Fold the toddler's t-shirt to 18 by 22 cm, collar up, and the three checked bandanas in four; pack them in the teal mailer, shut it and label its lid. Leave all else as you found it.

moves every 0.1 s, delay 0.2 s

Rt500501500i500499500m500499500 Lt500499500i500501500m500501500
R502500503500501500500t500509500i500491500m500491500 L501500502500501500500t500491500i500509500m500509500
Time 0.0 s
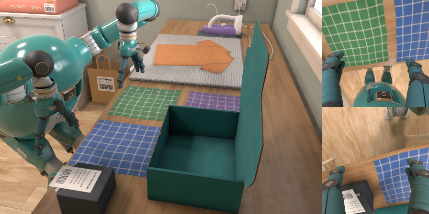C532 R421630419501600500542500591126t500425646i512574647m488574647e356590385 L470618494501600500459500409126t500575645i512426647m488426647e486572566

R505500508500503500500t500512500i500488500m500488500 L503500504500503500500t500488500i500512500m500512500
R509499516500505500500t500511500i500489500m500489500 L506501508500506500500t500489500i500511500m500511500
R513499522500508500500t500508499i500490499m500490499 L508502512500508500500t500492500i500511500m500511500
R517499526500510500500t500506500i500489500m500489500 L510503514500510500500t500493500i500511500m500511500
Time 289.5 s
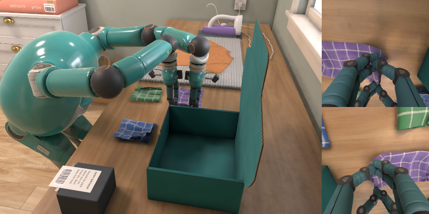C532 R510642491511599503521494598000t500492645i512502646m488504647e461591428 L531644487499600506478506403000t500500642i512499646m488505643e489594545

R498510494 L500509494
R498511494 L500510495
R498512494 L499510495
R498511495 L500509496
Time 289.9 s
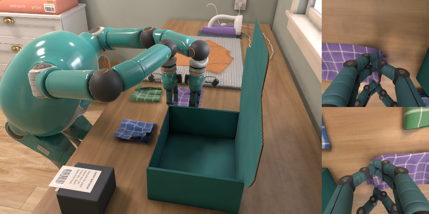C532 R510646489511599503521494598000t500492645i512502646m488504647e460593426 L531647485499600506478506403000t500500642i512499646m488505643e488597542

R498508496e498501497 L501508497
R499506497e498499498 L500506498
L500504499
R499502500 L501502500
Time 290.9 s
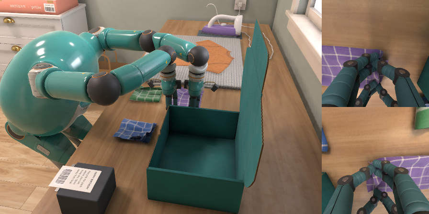C532 R510650487511599503521494598000t500492645i512502646m488504647e459594425 L530650483499600506478506403000t500500642i512499646m488504643e487599540

Lt500524504i500481501m500479503
Lt500528506i500474503m500479505
L500497499t500522505i500479503
L500494499t500505501i500493501
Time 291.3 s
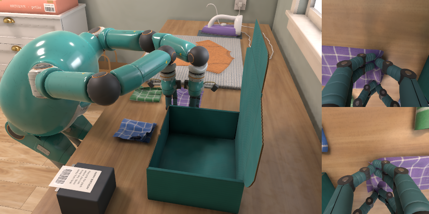C532 R509650487511599503521494598000t500492645i512502646m488504647e459594425 L530650483500600506478506403019t500520645i512484646m488484645e487599540

Lt500497500i500501500
hold
L500500499
hold
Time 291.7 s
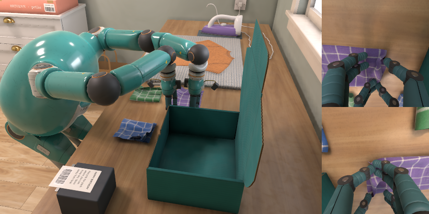C532 R509650487511599503521494598000t500492645i512502646m488504647e459594424 L530649483500600506478506403029t500524646i512477646m488479647e486598539

hold
hold
R500500500500500499500 L498500501
R500500500500500498500 L496500501
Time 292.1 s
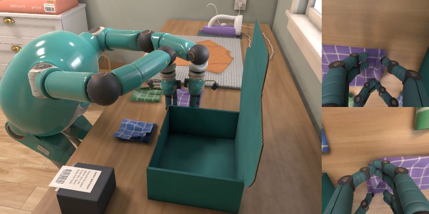C532 R509650487511599503521494598000t500492645i512502646m488504647e459594424 L530649483500600506478506403028t500523646i512478646m488479647e486598539

R499500500499500496500 L496501501
R499501500499500495500 L495502501
R499501500499500495500 L495502501
R500500500499500496500 L497503501
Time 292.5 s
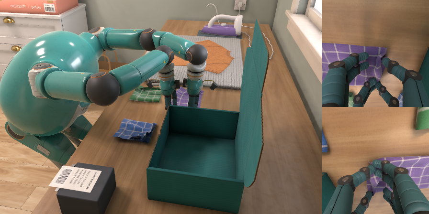C532 R509650487516599502521494598000t500492645i512502646m488504647e458594423 L529649483500600506478506403028t500523646i512478646m488479647e488597542

R500500500 L498506500
L500508500
L500507500
L500505500
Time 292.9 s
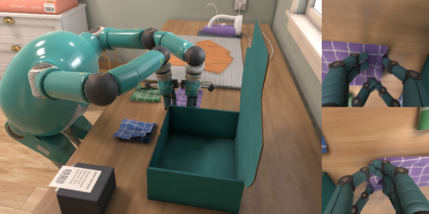C532 R509650487520598502521494598000t500492645i512502646m488504647e457593423 L528652483499600506478506403028t500523646i512478646m488479647e489598544

L500504501
hold
hold
hold
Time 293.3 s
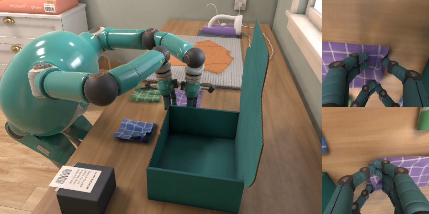C532 R509650487520598502521494598000t500492645i512502646m488504647e457593423 L528652483500600505478505403027t500523645i512478646m488479647e490598545

Lt500496500i500504500m500505500
hold
Lt500496500i500504500m500505500
Lt500496500i500504500m500505500
Li500504500m500505500
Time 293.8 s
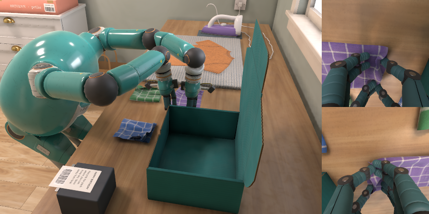C532 R509650487520598502521494598000t500492645i512502646m488504647e457593423 L528652483500600505478505403020t500519645i512481646m488483647e490598545

Lt500497501i500504501m500505500
Lt500497501i500504500m500505500
Lt500496501i500505500m500505500
Lt500496500i500506500m500505500
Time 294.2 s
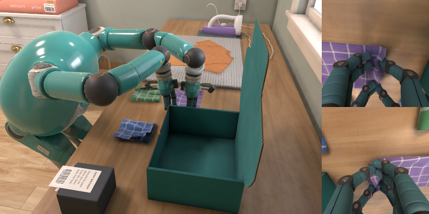C532 R509650487520598502521494598000t500492645i512502646m488504647e457593423 L528652484500600506478505402011t500515645i512485647m488488647e490598545

Lt500495500i500505500m500505500
Lt500495500i500505500m500506500
Li500506500m500506500
Lt500496500m500506499
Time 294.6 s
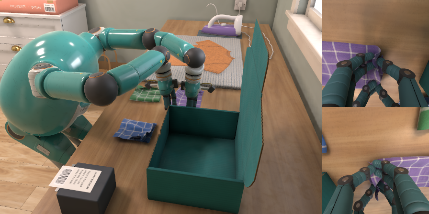C532 R509650487520598502521494598000t500492645i512502646m488504647e457593423 L528652484500600506478506402001t500510645i512490647m488494647e490598545

Lt500495500i500506499m500505499
Lt500494497i500506497m500506497
Lt500482491i500515493m500516492
Lt500472482i500524487m500525486
Lt500469480i500526486m500527484
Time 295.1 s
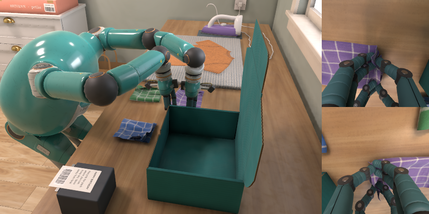C532 R509650487520598502521494598000t500492645i512502646m488504647e457593423 L528652484500600506478506403000t500509646i512492647m488496648e490598545

hold
Li500522487
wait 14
R500498500 L501500500
R500495501 L501496501
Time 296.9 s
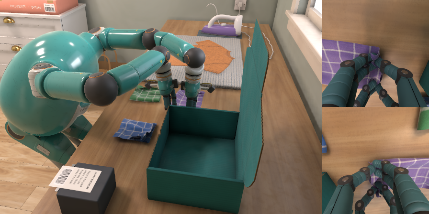C532 R509650487520598502521494598000t500492645i512502646m488504647e457593423 L528652484500600506478506403000t500507645i512495646m488497647e490598544

R500491503499500500500 L501490502499500500500m500525485
R500487505498500500500 L501484503498500500500
R501485507497500500500 L502483505497500501500
R501486508496500501500 L503484506496500501500
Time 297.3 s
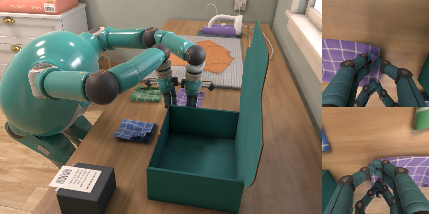C532 R509646488520598500521496598000t500492645i512502646m488504647e458592424 L528648484499600505478505402000t500506645i512496646m488498647e490596546

R501488507496500501500 L503488507496500501500
R501491506497500501500 L502492506497500500500
L501496503
R500499501
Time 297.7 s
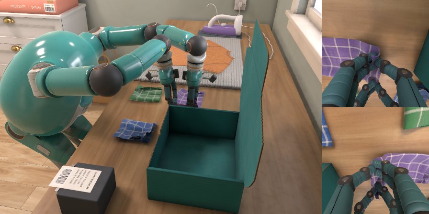C532 R510641491518598495521501598000t500492645i512502646m488504647e461588429 L529643487498600500478499402000t500506645i512496646m488498647e493593552

hold
hold
R500497503499500500500 L501497502499500500500
R501493506498500500500 L502493506498500501500
R503490511497500501500 L503490511497500501500
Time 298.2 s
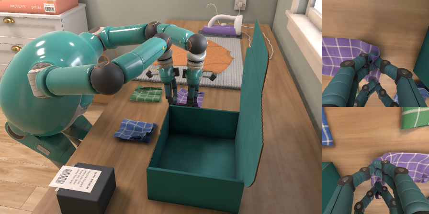C532 R510640491518598495521502598000t500492645i512502646m488504647e461588430 L529642487498600499478499402000t500506645i512496646m488498647e493593553

R503488514496500501500 L504488514496500501500
R504488517495500501500e509489524 L505488516495500501500
R505489519495500501500e509488527 L505489518495500501500
R505491521495500501500 L506491520494500501500
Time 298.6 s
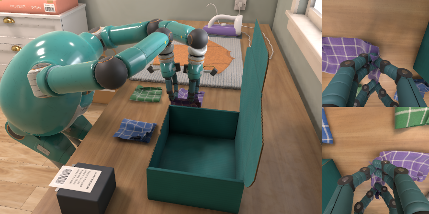C532 R511636496517598490521507598000t500492645i512502646m488504647e465585438 L530638492497600494478493403000t500506645i512496646m488498647e496590561

R505493522494500501500 L506492522494500501500
R506495523493500501500 L506494523494500502500
R506496523493500501500 L506497523494500502500e504499532
R505500523494500501500 L506500522494500501500
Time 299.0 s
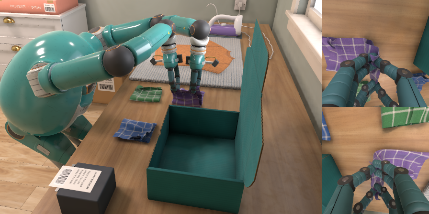C532 R513632505515597481521515597000t500492645i512502646m488504647e469581452 L532634500495599486478485404000t500506645i512496646m488498647e499590575

R505504523495500501500 L506504522494500501500
R505508522495500501500 L506508522494500502500
R505511521495500501500 L506511521495500501500
R505513520495500501500 L506512519495500501500
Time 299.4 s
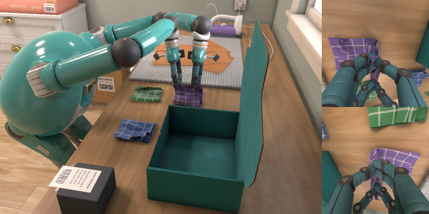C532 R516632514514595473520524595000t500492645i512502646m488504647e472582466 L535635510493597477478476405000t500506645i512496646m488498647e501591588

R505515518495500501500 L506514517495500501500
R504517517495500501500 L505517516495499501500
R504518515495499501500e501508528 L505518515495499501500
R504518514496499501500 L504517513496500501500
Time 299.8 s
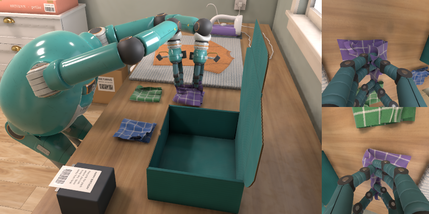C532 R518638522512593466520532593000t500492645i512502646m488504647e474586479 L537640518491595470479468408000t500506645i512496646m488498647e501596599

R503516512497500501500 L504516511497500501500
R502513508497500500500 L503513507497500501500
R501510506498500500500 L502510505
R500506503 L502505503499500500500
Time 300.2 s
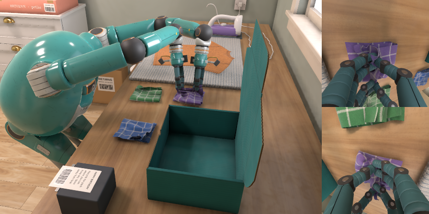C532 R519645528510591460519538591000t500492645i512502646m488504647e474590488 L538647523490593464480463409000t500506645i512496646m488498647e501601605

hold
hold
R500501500
hold
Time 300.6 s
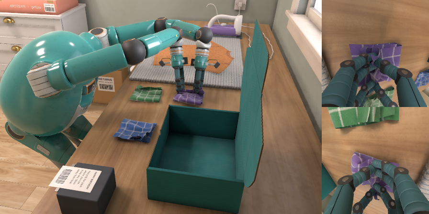C532 R520647529510591459519539590000t500492645i512502646m488504647e474591490 L539649524489592463480461410000t500506645i512496646m488498647e500602606

Rt500529481i500478487m500476486 Lt500472482i500522488
R500500500501500500500t500518489i500490493m500488492 L500500499501500500500t500484490i500511494m500512492
R500500500503500500500t500494498i500513499m500511498 L500500499503500499500t500508499i500489500m500488499
R499500500504500499500t500476500i500522500m500526500 L501499499504500499500t500526501i500476501m500476500
R500500500505500498500t500471502i500530501m500530501 L500499499505500499500t500530501i500472501m500469500
R501499500506500498500t500478502 L500500500506500499500t500522501i500478501
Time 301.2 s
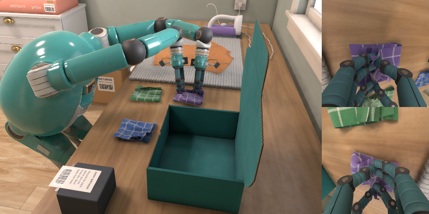C532 R520647529511592461519536591000t500491643i512507645m488507645e474591488 L539649524490593465479464409000t500509643i512492645m488494646e501601605

R501499500507500499500t500491500i500513500m500510500 L500500500507500498500t500509500i500489500m500488500
R500500500507500499500t500498500i500504500 L499500500507500498500t500501500i500496500
R500500500507500499500 L499500500507500498500
R500500500507500499500 L500500499507500499500
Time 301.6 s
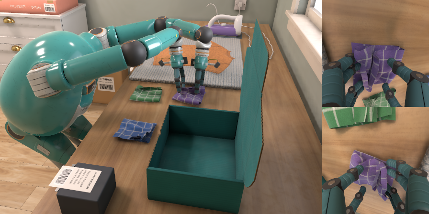C532 R520647530513594470520527594051t500465645i512533646m488533646e475590482 L539649524492596474479473406050t500535645i512467646m488467646e501599601

R500500499507500498500 L500500499507500499500
R500500499507500498500 L500501500507500498500
R499500500507501499500 L499501500507500498500
R500500500507501499500 L500501499507500499500
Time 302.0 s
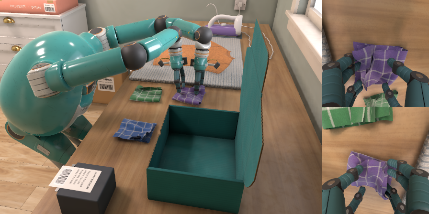C532 R520647530516597480520517596051t500465646i512533646m488533646e475591475 L539649524495599484478483404050t500534645i512467646m488467647e501597596

R500500499507500499500 L500501499507500499500
R500500499507500498500e499498485 L499501499507500499500
R500500499507500498500 L499500500507500498500
R500500500507500499500 L500500500507500498500
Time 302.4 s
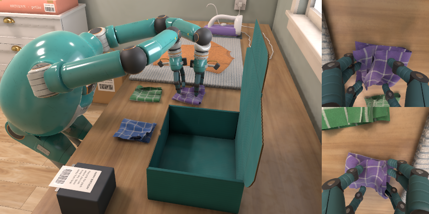C532 R520647530517598490521506598051t500465646i512533646m488533646e475591468 L539649524497600495478494403050t500534645i512467646m488467647e501595591

R500501500506500499500 L500501500506500499500
R500501500505500499500 L500501499504500499500
L500501500503500499500
R500500500502500500500 L500500500502500500500
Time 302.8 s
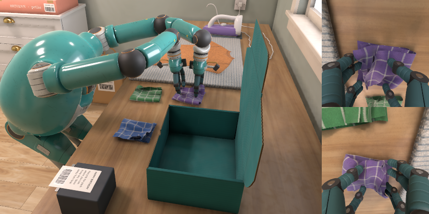C532 R520647530520598499521497598051t500465646i512533646m488533646e475592463 L539649524499600504478503403050t500534645i512467646m488467647e501594587

L500500500
R500500500500500500500
hold
Rt500504500i500496500m500496500 Lt500496500i500504500m500504500
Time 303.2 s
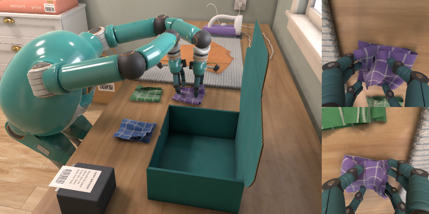C532 R520647530520598502521494598051t500465646i512533646m488533646e475592462 L539649524499600506478506403050t500534645i512467646m488467647e501594586

R501500501t500512500i500488500m500488500 L501500501t500488500i500512500m500512500
R501500502t500512500i500488500m500488500 L501500503m500512500
R501499504t500511500i500489500m500489500 L501500504t500489500i500511500m500511500
R501499506t500508498i500494499m500494499 L501500505t500492498i500506499m500506499
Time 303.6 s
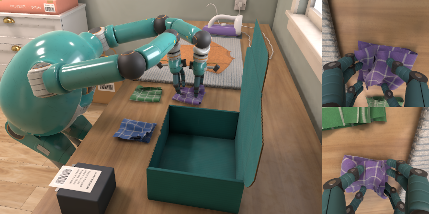C532 R520647530520598501521494598037t500472646i512527647m488527647e475592463 L539649525499600506478506403037t500527645i512473647m488473647e501594586

R502499507t500503500i500497500m500497500 L501500506t500498500i500502500m500503500
R502499508t500507498i500495499m500495499 L502500507t500495499i500504499m500504499
R502499508t500515494i500488496m500488496 L502500507t500490497i500508498m500508498
R502500508t500502500i500498500m500498500 L502500507t500485494i500512496m500512496
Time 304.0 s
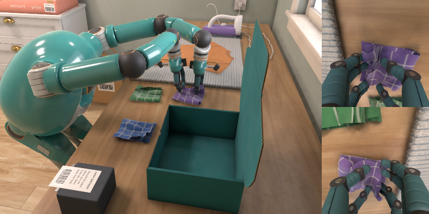C532 R521647533520598501521494598021t500481645i512519646m488519646e475592466 L539650527499600506478506403021t500519645i512481646m488481646e501594588

R501500508t500494502i500503501m500503501 L502500507t500490496i500509497m500509497
R502500507 L502500507t500498500i500503500m500503500
R502500507 L502500508t500503503i500499502m500499502
R502500508 L502500508t500505503i500497502m500497502
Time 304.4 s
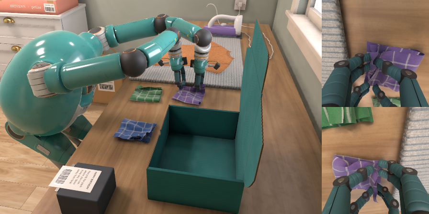C532 R521647536520598501521494598015t500484644i512516646m488516646e476593469 L540650530499600506478506403000t500506640i512491643m488491643e501594591

R502500508 L502500507t500504502
R502501508 L502500507t500503502i500499501m500499501
R502501507 L502500507i500499501m500499501
R502500506 L502500507t500502501i500499501m500499501
